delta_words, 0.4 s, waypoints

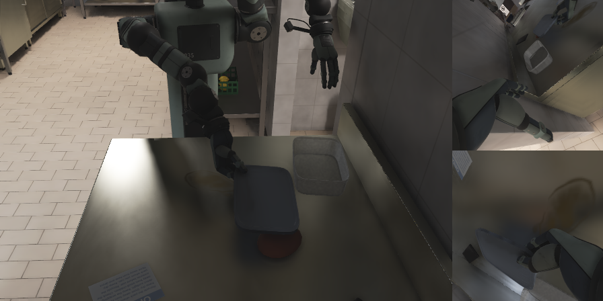R 36 530 708, 65 4 -76, -16 98 -9, 0, tips 13 32 104, 17 45 105, 3 44 104, -10 41 102. L 265 459 1063, 0 100 0, -21 0 98, 81, tips 13 10 103, 18 -89 104, 3 -89 105, -11 -90 102. Camera 1471, 0 55 83, 100 0 0

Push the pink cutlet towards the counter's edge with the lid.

R right 6 down 8 near 26 tipnear 1 cw 1 tipright 1t498504499i500497499m500498499r501498499 L right 0
